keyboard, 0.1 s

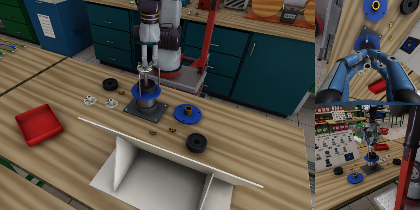R -19 373 665, 0 100 -1, 6 -1 -100, 0, tips 19 -6 146, 18 7 145, -18 15 147, -18 -16 146. Base. Camera 611, 2 66 75, 100 -3 0

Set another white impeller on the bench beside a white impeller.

> a20 r6 s5 e3
